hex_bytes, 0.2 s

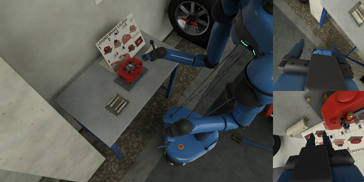R 47 1130 921, -44 75 49, -83 -13 -55, 30. L 105 1071 281, -48 88 1, 1 0 100, 94. Base. Camera 1274, -2 88 48, 100 2 0

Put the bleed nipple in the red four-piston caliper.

76D6BC8AC8BD926939AEA800800800800800800000800800800
